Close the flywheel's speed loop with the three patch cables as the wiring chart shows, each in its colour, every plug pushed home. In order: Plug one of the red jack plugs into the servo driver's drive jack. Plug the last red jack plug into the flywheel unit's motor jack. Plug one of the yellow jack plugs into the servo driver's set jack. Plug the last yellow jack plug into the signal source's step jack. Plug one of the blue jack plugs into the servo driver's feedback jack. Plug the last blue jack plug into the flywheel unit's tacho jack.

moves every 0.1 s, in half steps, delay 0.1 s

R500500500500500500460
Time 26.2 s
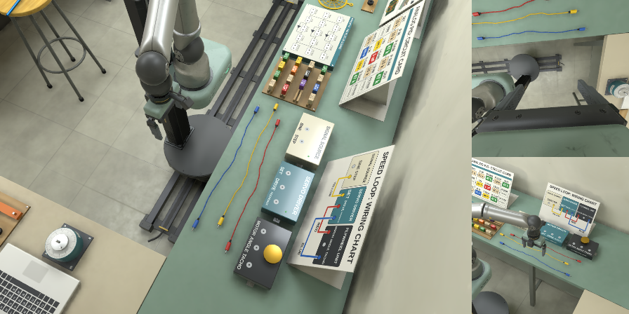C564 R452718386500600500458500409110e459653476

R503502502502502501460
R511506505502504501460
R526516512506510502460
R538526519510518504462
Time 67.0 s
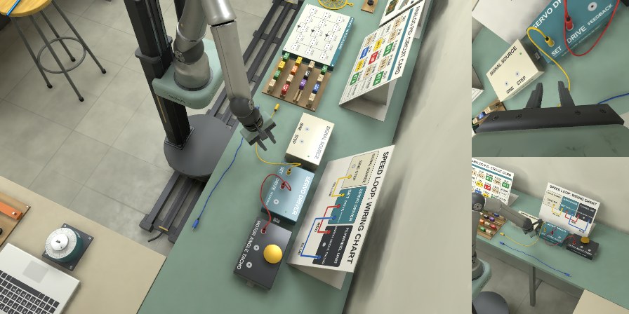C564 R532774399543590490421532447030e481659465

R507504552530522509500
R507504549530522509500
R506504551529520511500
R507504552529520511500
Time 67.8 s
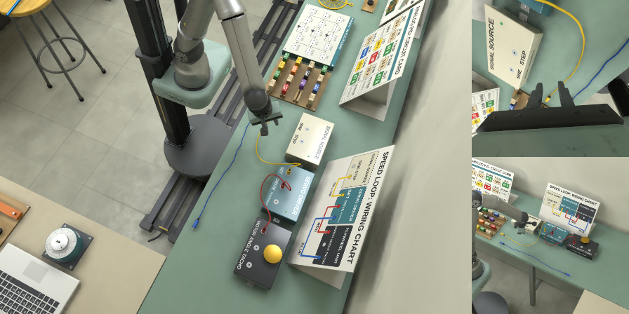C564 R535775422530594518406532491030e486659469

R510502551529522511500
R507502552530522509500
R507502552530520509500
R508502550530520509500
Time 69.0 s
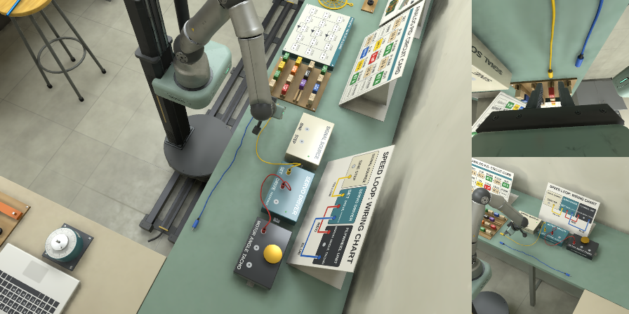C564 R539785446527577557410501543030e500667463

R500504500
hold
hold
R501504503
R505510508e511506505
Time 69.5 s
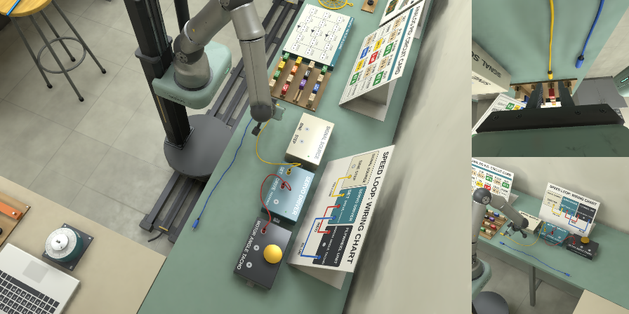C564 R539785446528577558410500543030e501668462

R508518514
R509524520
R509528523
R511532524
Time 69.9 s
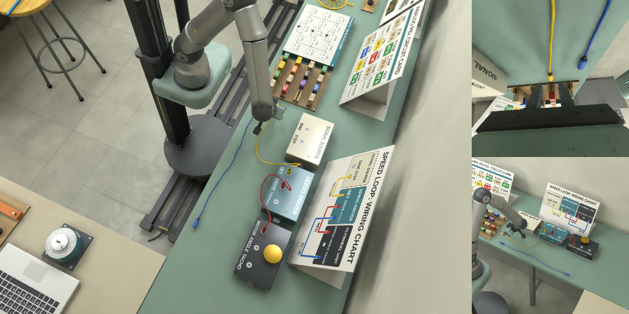C564 R540789449528577558410500543030e504670462

R511530524
R511526521
R508522517
R506516513
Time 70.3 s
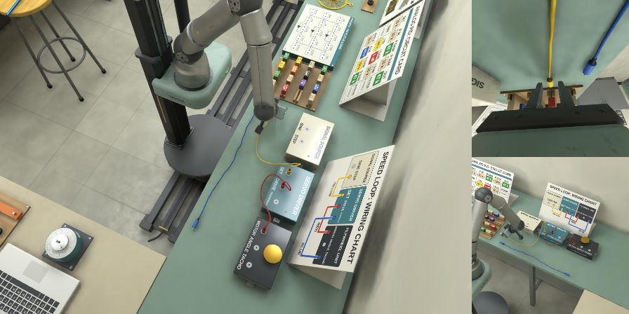C564 R542796454528577558410500543030e508673462

R503510507
R502506504
hold
hold
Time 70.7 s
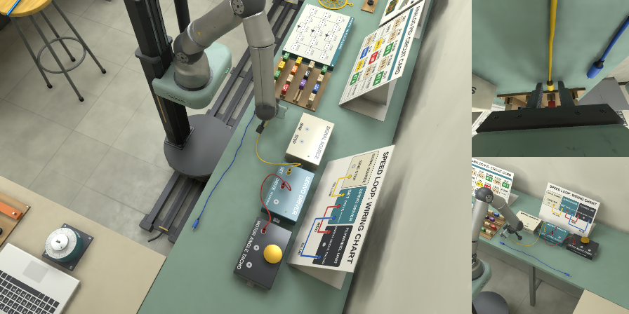C564 R543798456528577558410500543030e510674462

R500500500500500500469
hold
hold
hold
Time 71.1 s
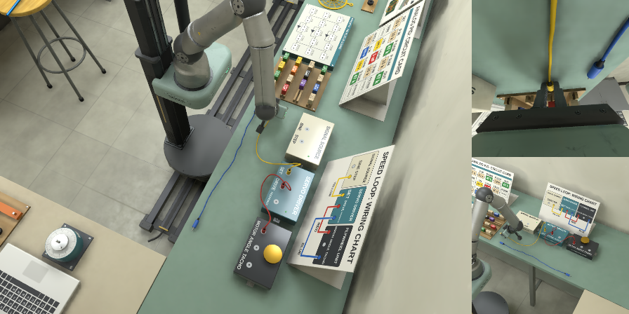C564 R543798456528577558410500543012e510674462

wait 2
R500494500498498499500
R500486500497496498500
R498474499490494496500
R500466496486490496500
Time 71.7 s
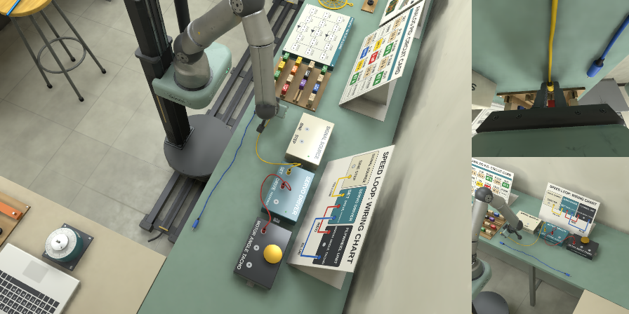C564 R543797456527577557409501542012e509673463

R500460493481486493500
R504458490477482492500
R502460489473480490500
R503462488473478490500
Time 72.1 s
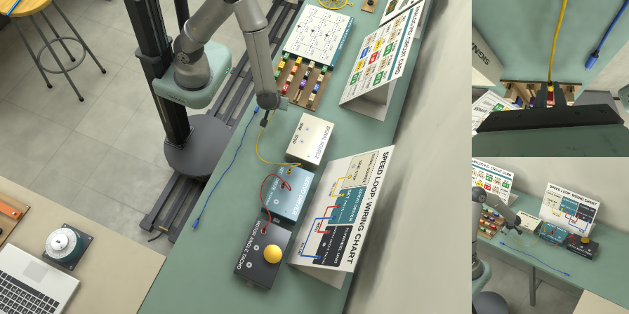C564 R544788454526583549406511531012e500665469

R504464486472478492500
R506466483470478491500
R508470479471478489500
R510474473473480490500
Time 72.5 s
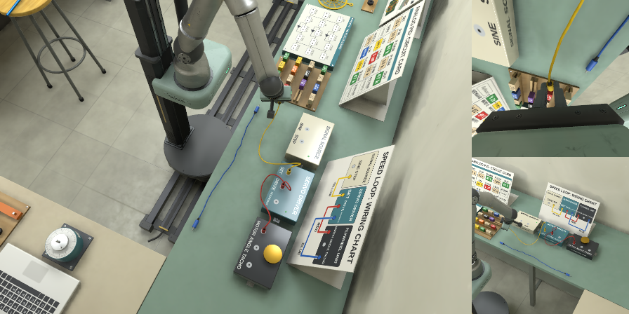C564 R545780451526590534403523511012e490659476

R513478468471480489500
R514482464471480489500
R515484462470478491500
R516484463472478492500
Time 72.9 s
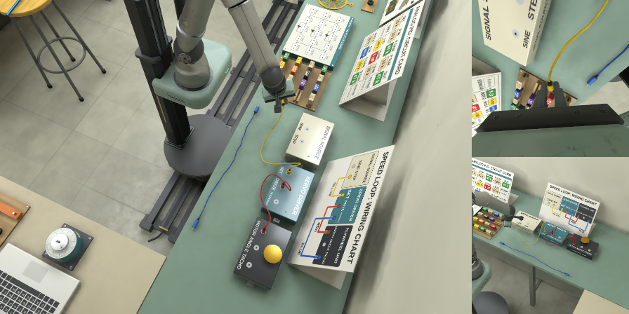C564 R547775445529594519406532490012e484657478

R516482463473480490500
R517482461471480489500
R516484463471480489500
R515488465471480489500
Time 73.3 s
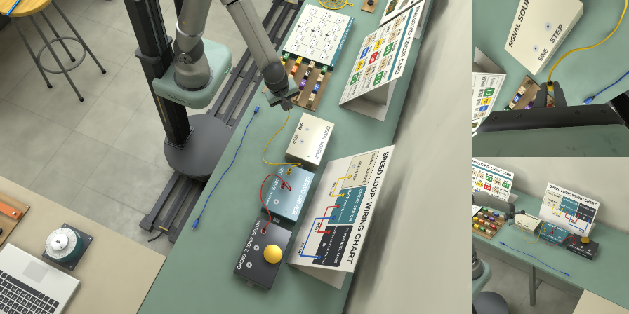C564 R551771435535593502413534465012e480656479

R515494465471478489500
R515500465470478491500
R514504466472480492500
R515506469473480490500
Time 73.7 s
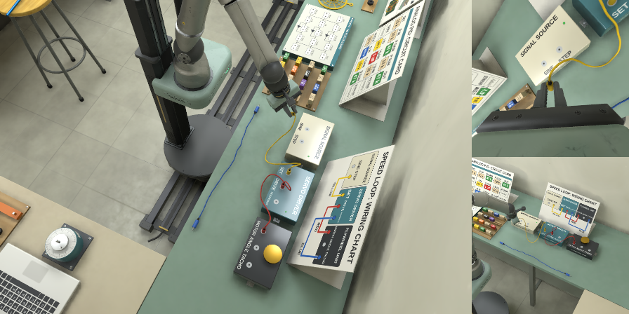C564 R554770428542590490421531447012e480656478

R515506472474480488500
R513506473476482489500
R511504476479484492500
R510504480481484493500e503504481
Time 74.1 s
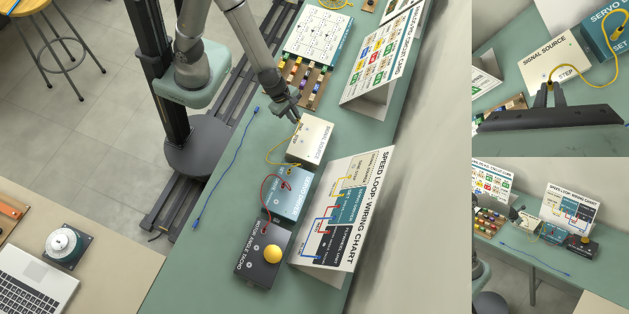C564 R558772422551583480432525431012e480657473

R509504482483486494500e514504492
R512504481480486494500e523506501
R513504475477482492500e533510504
R515506472473480490500
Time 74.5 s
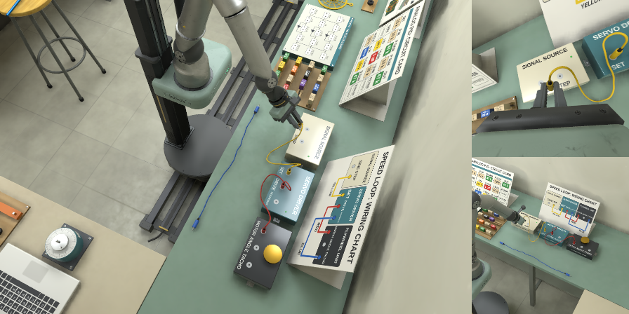C564 R560773418558578475441518421012e482658471

R516508470473480490500
R513514473477484492500
R508518479483488494500
R506520487487490494500
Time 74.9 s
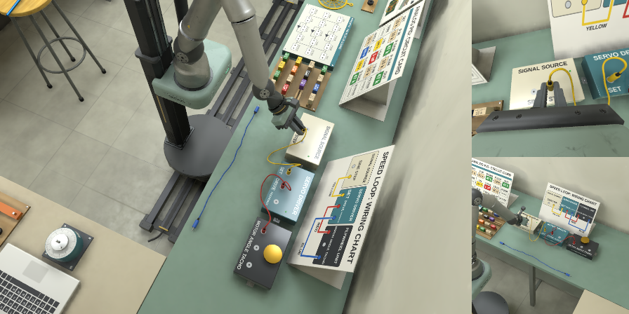C564 R563776411567567469455504411012e494662470

R504516493492494497500
R502510497496498500500
R501504498
hold
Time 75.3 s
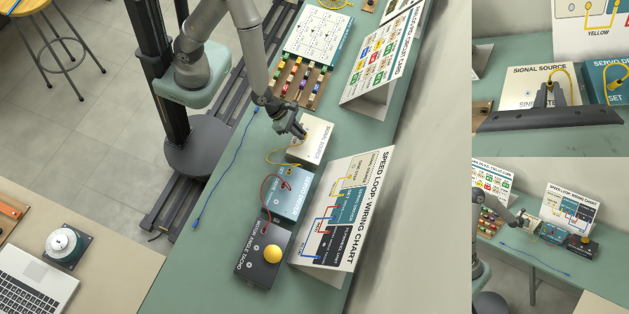C564 R564778409570564468459500409012e498664469

hold
R499504502
R499506502
R500512500499500497500
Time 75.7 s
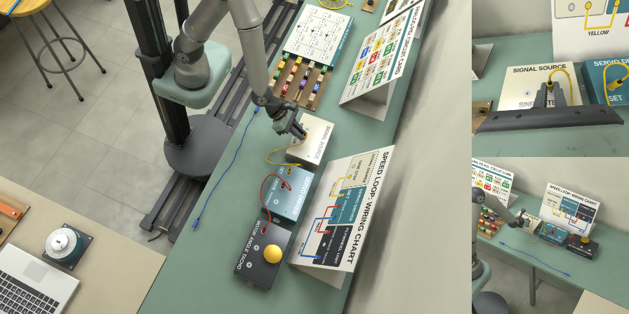C564 R564779409570564468459500409012e498664469

R498516499
R500516500
R500514500
R500520500
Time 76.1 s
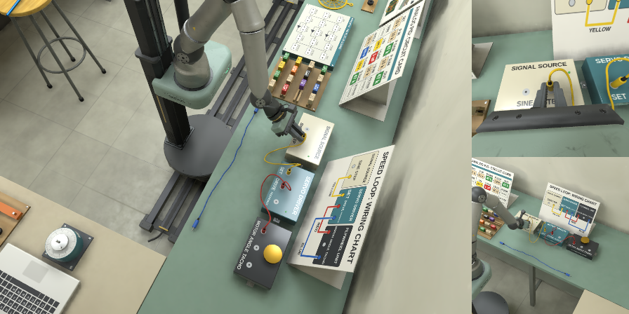C564 R564781409571563468459500409012e501666468

R500520500
R500520500
R500520500
hold
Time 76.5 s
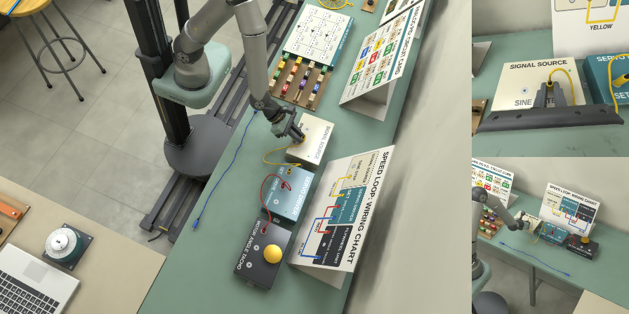C564 R564784409571562468459500409012e504668467

hold
R500506500
R500498500
hold
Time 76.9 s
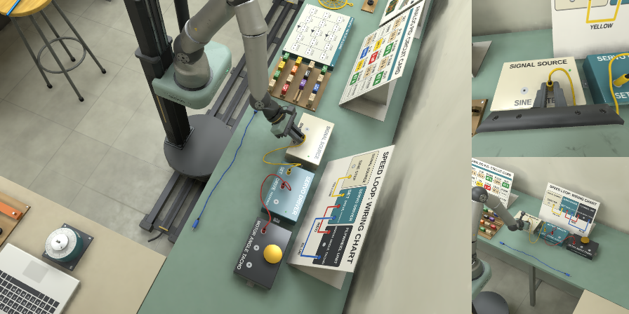C564 R564784409571563468459500409012e504668467

hold
R500498500500500500517
hold
hold
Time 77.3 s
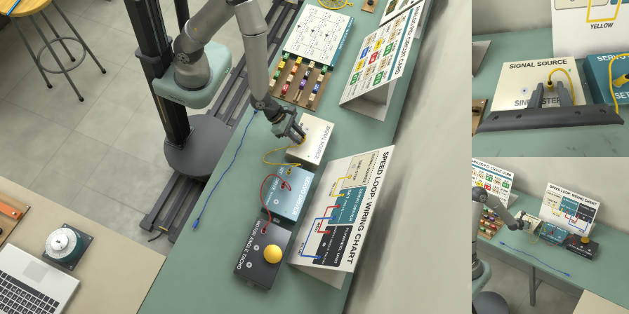C564 R564784409570563468458500409029e503668468

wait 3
R493494503
R490490505
R482484510502502501500
R474480512505504503500
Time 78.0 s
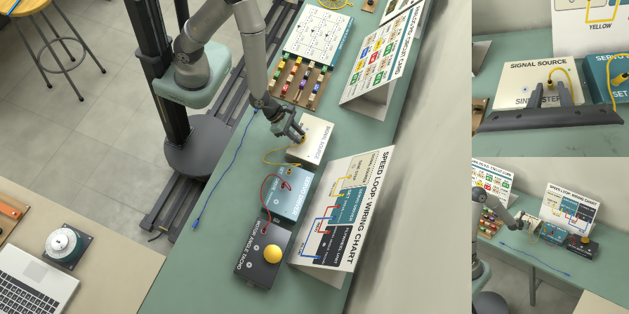C564 R563783410570563468458500409029e502666468

R468478513511508505500
R468480513517512506500
R472486515525516509500
R473488513529520511500
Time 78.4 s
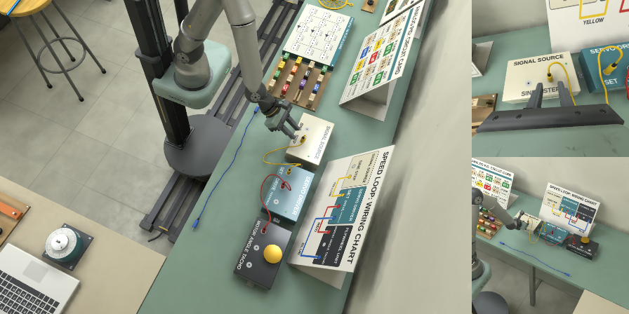C564 R556778413566568469453506412029e492661471

R474490512527520510500
R473490513527520510500e448486493
R475490513524518511500
R477490509522516509500
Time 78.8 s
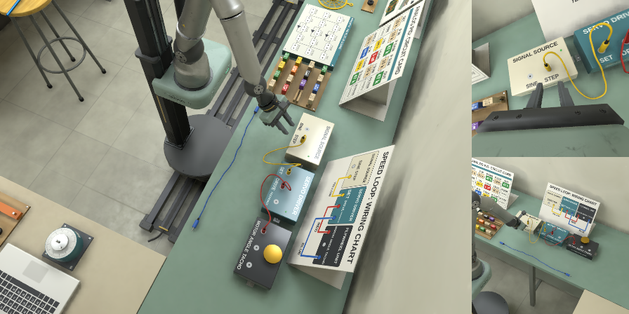C564 R550776416557579476440519423029e480657470

R480492513523516508500
R474496515525520509500
R472498518529522511500
R471502520529522514500
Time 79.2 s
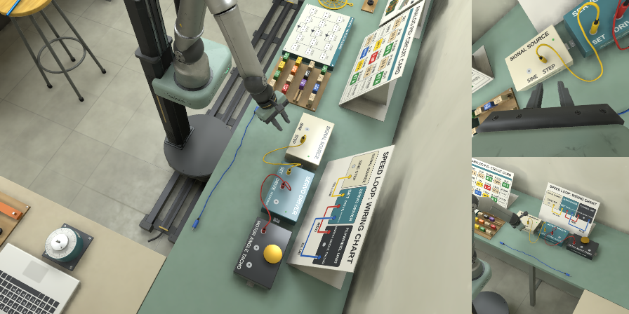C564 R545774419548586483429527436029e476656473

R471504520527520513500
R470504521529520511500
R472504522529522511500
R473504523529522511500
